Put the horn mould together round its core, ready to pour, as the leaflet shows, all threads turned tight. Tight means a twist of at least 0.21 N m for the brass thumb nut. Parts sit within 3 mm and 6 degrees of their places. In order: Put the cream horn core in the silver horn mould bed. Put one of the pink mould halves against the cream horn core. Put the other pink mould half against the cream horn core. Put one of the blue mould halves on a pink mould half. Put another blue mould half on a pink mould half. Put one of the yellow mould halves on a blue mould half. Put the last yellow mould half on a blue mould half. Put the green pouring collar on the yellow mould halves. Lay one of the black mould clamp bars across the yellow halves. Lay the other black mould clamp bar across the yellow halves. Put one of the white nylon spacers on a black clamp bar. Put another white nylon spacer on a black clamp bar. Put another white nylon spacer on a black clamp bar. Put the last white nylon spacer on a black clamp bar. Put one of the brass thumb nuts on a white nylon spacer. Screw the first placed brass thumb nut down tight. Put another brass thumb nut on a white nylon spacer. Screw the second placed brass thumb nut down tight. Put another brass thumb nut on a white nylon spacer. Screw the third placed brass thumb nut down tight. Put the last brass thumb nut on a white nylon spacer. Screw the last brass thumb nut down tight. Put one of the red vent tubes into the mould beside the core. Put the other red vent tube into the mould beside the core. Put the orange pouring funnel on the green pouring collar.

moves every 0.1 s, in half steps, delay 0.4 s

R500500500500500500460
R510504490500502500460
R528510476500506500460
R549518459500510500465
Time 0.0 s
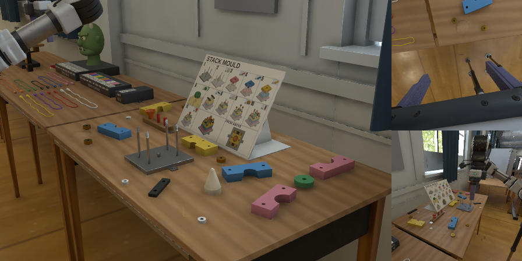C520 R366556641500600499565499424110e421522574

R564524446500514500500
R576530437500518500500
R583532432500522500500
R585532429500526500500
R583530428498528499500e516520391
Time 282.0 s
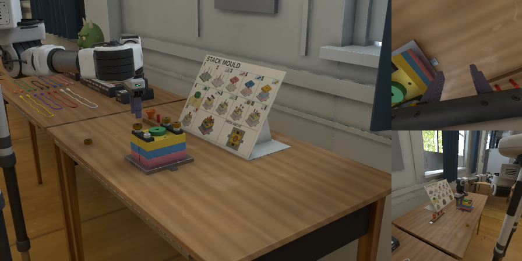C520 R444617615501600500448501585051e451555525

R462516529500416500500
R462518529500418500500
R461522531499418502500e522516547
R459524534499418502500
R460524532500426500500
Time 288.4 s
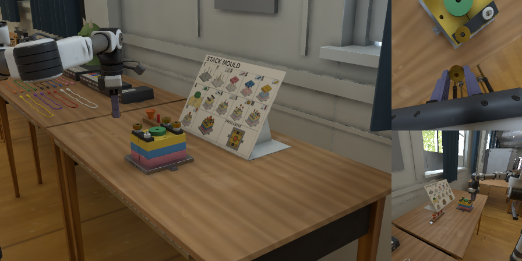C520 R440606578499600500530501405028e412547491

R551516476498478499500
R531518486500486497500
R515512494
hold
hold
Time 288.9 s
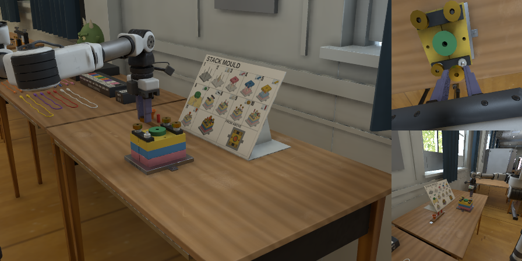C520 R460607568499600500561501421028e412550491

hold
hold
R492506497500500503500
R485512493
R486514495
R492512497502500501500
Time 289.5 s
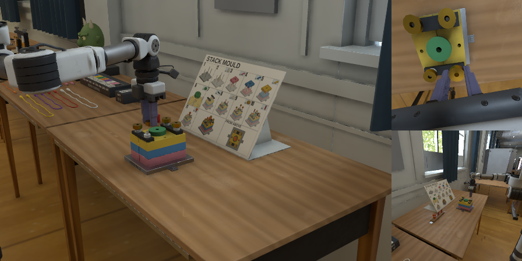C520 R463609567500600500564500423028e412552491

R497510498
R498510499
R498510499
R500508500
R500506500
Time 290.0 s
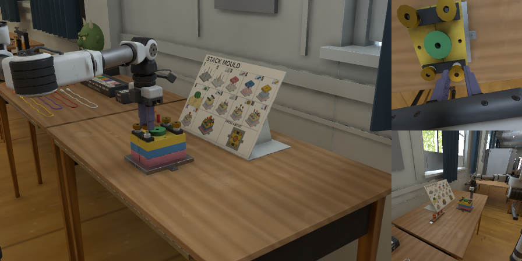C520 R460612566498600501564502423028e411553490

R500506500500508500500
R500504500500546500500
R500502500499588502500e502504501
R500502500499610502500
R500502500497614500500
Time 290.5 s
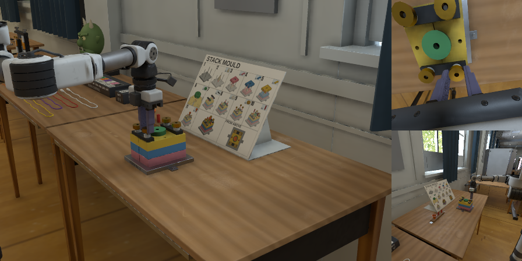C520 R460614565498600501563502422028e411554490

R500502500497614500500
R500502500499612502500
R500502500499612502500
R501502498499614502500
R501502498499614502500
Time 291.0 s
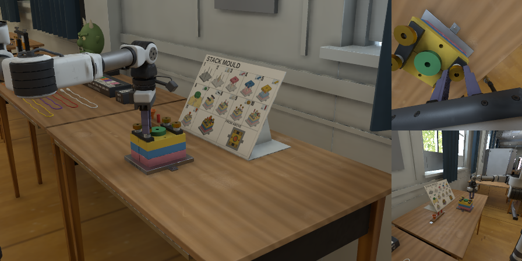C520 R460614566498600501476500403027e411553490

R500502500498614503500
R500502500498614503500e503498502
R500502500498614503500
R500502500498612503500
R500502500500612503500
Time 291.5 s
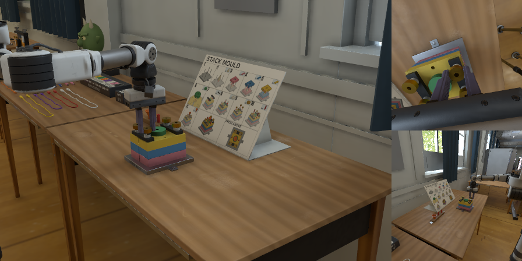C520 R460614566499600501404499471027e410550490

R500502500500614503500
R500502500500614503500
R500502500500614503500
R500502500500614503500
R500502500500612503500
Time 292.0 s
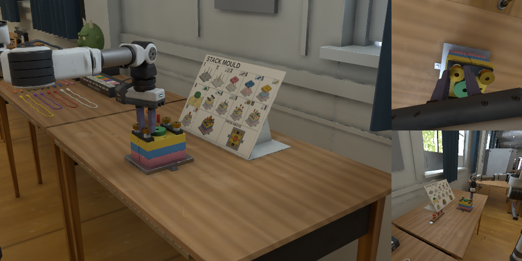C520 R460614566499600501426499567027e411548490

R500502500499612502500
R500502500499614502500e502490504
R500502500500614503500
R500502500500614503500
R500502500499614502500
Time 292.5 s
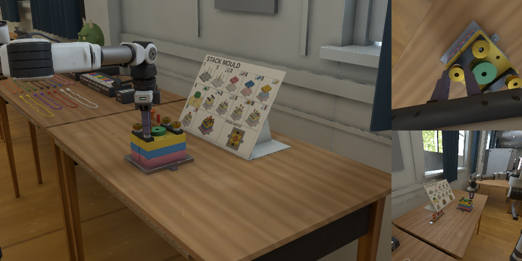C520 R460614565499600501520499598027e410544490

R500502500498612503500
R500502500499610504500
R500502500499596502500e502490504
R500502500499576502500
R500502500500544503500
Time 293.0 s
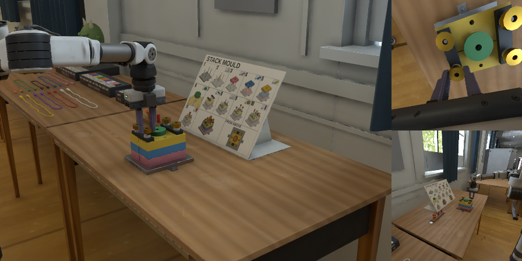C520 R460614565499600501594500533027e410540491

hold
hold
R500502500499500502500
hold
hold
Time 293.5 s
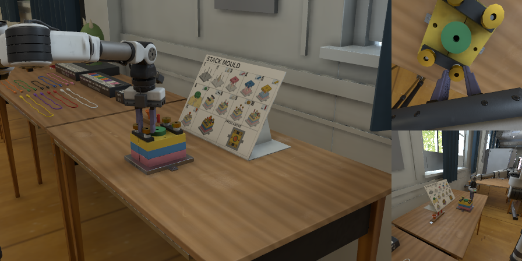C520 R460614565499600501597501478027e410538492

R500502500500500503510
hold
hold
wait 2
R502500501500498500500
R502498501500492500500
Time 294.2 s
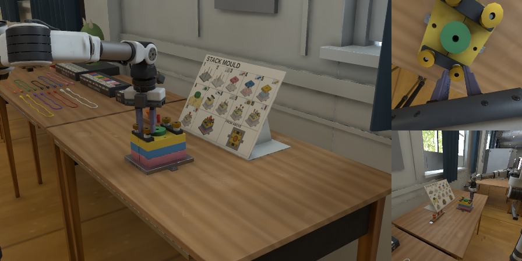C520 R460614565499600501597501477028e410538492

R500500500500454500500
R500500500500412500500
R500500500501390498500
R500500500501386498500
R498500499500386500500
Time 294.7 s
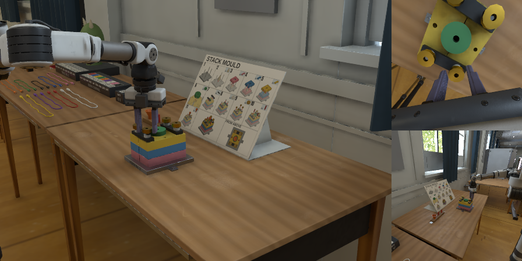C520 R460615565498600501598502482037e410538492

R500500500498386499500e501520496
R500500500498386499500
R500500500500386500500
R500500500500386500500
R500502500501386498500
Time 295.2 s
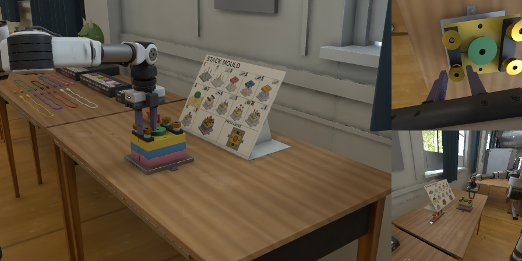C520 R460614565499600500560501580037e411543491

R500500500501386498500
R501500498500386500500
R500500500500386500500
R500500500500386500500
R500500500500386500500e500516497
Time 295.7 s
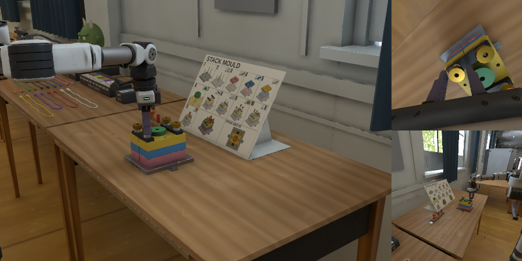C520 R460615565500600500471500596037e411546490

R500500500500386500500
R500500500501386498500
R500500500501386498500
R500500500500386500500
R500500500500386500500
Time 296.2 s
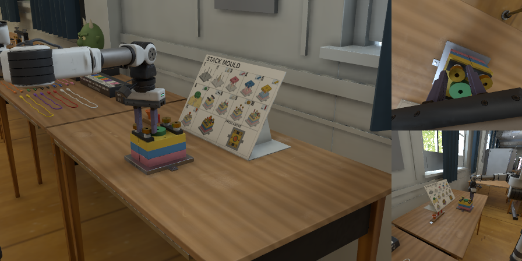C520 R460615565500600500401500513037e410549490

R500500500500384500500
R500500500500386500500
R500500500500386500500e501516498
R500502500500388500463
R500502500500402500500
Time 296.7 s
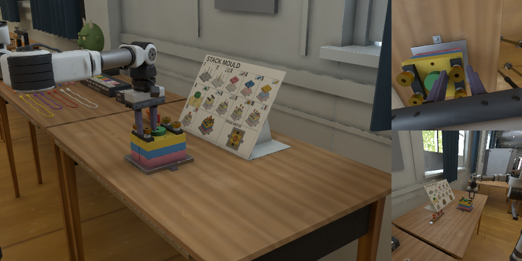C520 R460615565499600501439501421037e410551489

R500500500500424500500
R500500500500456500500
hold
R500500500
hold
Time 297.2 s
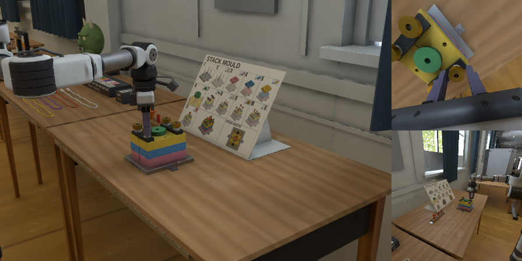C520 R460615565498600501525502403037e411554489

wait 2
R500500500500546500500
R500500500500592500500
R498500499499612502500
R498500499499614502500
R500500500499614502500
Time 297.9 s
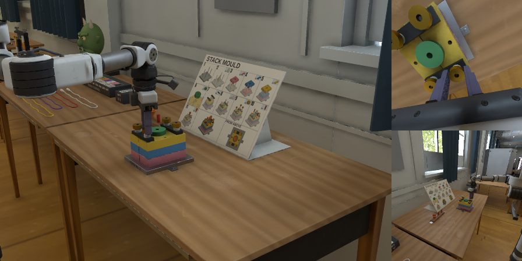C520 R460615566498600501532502405029e411554489

R500500500498614503500
R500500500498614503500e502496501
R500500500498614503500
R500500500498616503500
R500500500499616502500
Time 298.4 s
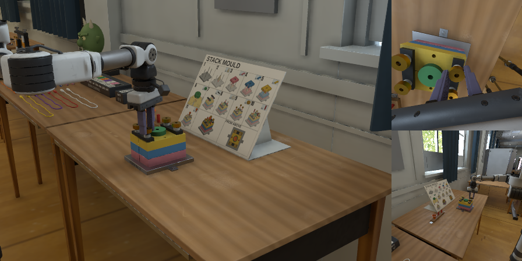C520 R460615565499600502442501419029e410552489

R500500500499614502500
R500500500499614502500
R500500500500614503500
R500500500500614503500
R500500500500614503500
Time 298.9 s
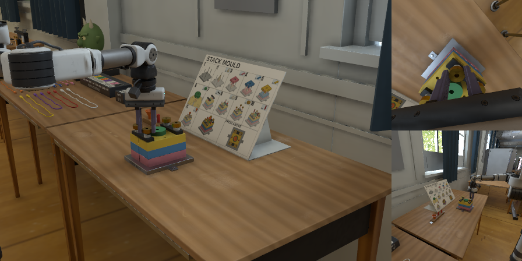C520 R460615565499600501402499520029e410549490

R502500501499614502500e502490504
R502500501499614502500
R502500501499614502500
R500500500499614502500
R501500498499614502500
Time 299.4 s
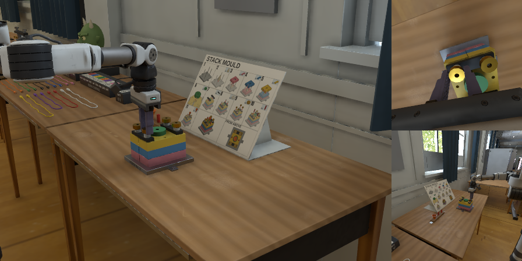C520 R460615565498600501467498595029e410545490

R501500498499616502500e499488502
R500500500499616502500
R500500500498614503500
R500500500498610503510
R501500498499596502508
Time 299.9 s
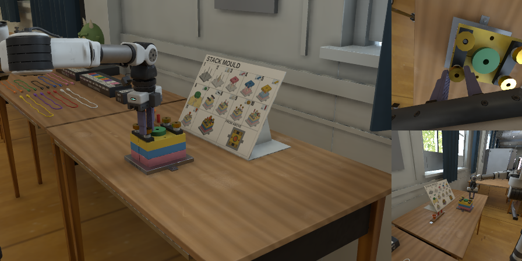C520 R460615566498600502557500582029e410542491

R501500498499578502500
R500500500500546503500
hold
R500500500
hold
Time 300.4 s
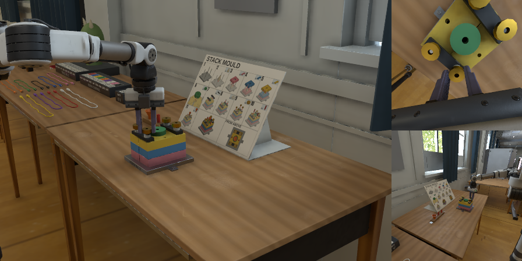C520 R460615566499600502600501491029e410536492

hold
hold
R500500500498454499500
R500500500500408497500
R500500500501388498500e500524493
R500500500501386498500
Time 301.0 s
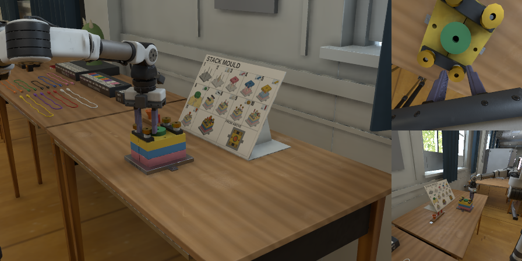C520 R460615565498600502597502477037e410536492

R500500500501386498500
R500500500501386498500
R500500500501386498500
R500500500502386497500
R500500500502386497500e498524493
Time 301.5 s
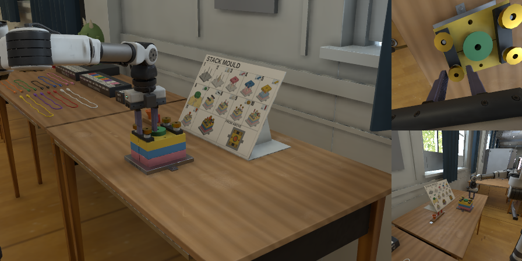C520 R460615566498600502575500566037e410541491

R500500500501386498500
R500502500501386498500
R500500500501386498500
R500500500501386496500
R500500500502386497500
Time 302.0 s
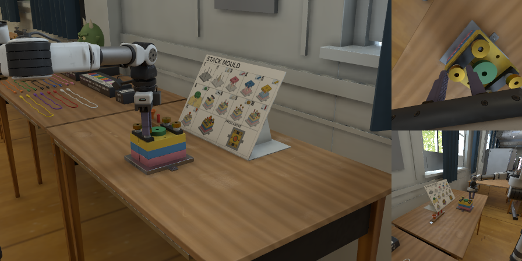C520 R460615565498600502481497598037e410546490

R500500500501386498500
R500500500501386498500
R500500500501386498500
R498500499501386498500
R499500502502386497500e500518497
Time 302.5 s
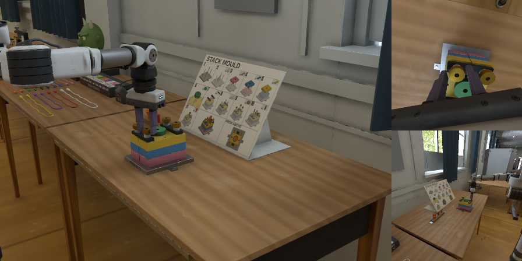C520 R460615565498600503406497533037e410549489

R499500502502386497500
R500500500500386497500
R500502500500384497500
R500500500501386498500
R500500500501390498463
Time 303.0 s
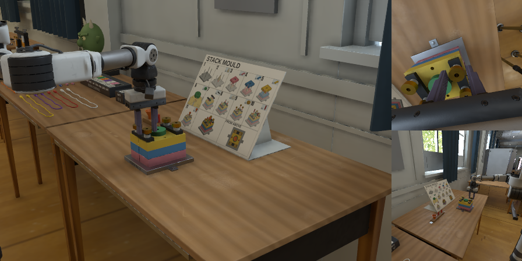C520 R460615566498600503424500436037e410552489

R501500498501404498500
R500500500501422498500e500510500
R500500500500456500500
R500500500500484500500
hold
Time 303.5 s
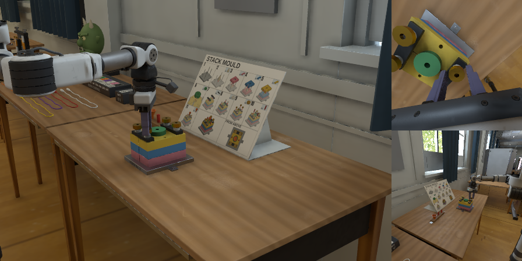C520 R460615566498600502512502401030e411553489

hold
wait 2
R500500500500546500500
R500500500499592502500
R500500500499612502500
R500500500498614503500
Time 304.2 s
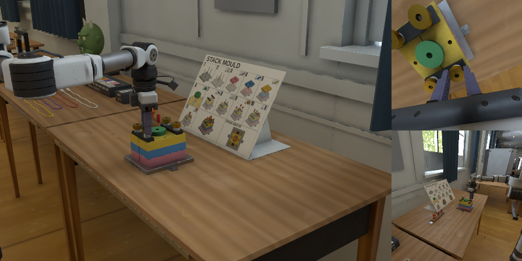C520 R460615566498600502532502405027e411554489

R500500500498616503500e502494501
R500500500498614503500
R500500500498614503500
R500500500498614503500
R500500500498614503500
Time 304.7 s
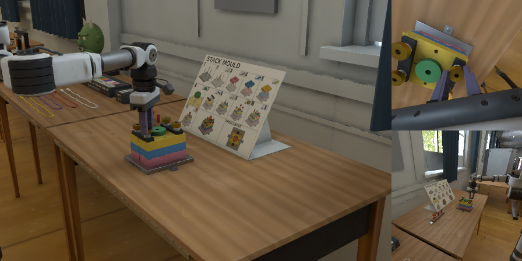C520 R460615565498600502451501413027e410552489

R500500500498614503500
R500500500498614506500e503494502
R500500500498614506500
R500500500499616504500
R500500500499616504500
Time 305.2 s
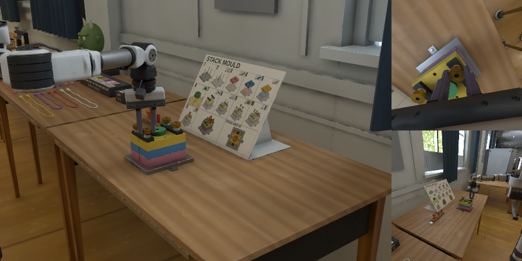C520 R460615565499600502400499499027e410549489

R500500500499614504500
R500500500499614504500
R500500500500614503500
R500500500500614503500e499490502
R500500500499614504500
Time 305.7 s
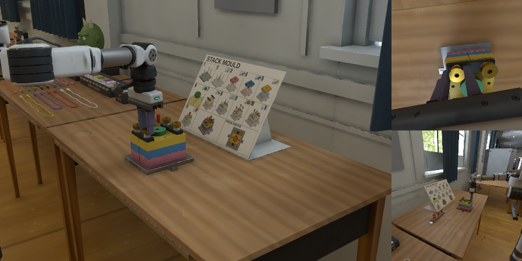C520 R460615565499600501440498580027e410547490

R500500500499614504500
R500500500498614503500
R500500500498614503500e502482507
R500500500498614503500
R500500500498612503510
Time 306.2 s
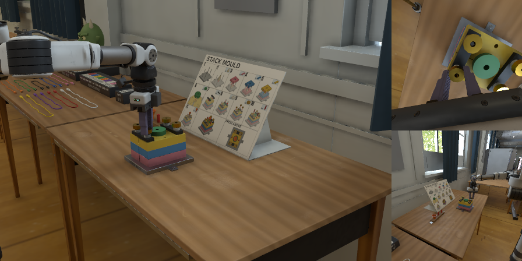C520 R460615566498600502548499588027e410542491

R500500500498598503500
R500500500499578504500e502490504
R500500500499544504500
hold
R500500500499502502500
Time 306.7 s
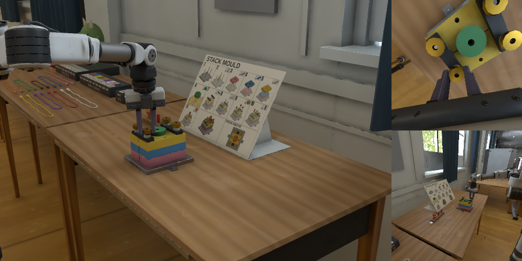C520 R460615566499600502600501505027e410537492

hold
hold
hold
R500500500501454498500
R500500500501406498500
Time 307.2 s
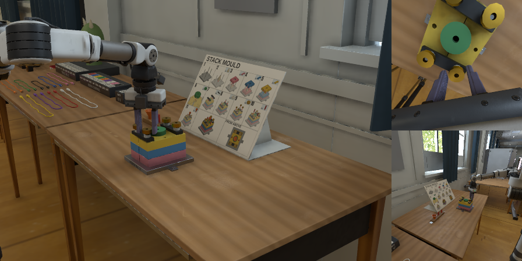C520 R460615566498600502597502477037e410537492

R500500500501386498500
R500500500501386498500
R500500500502386497500e501526496
R500500500502386497500
R498500499501386498500
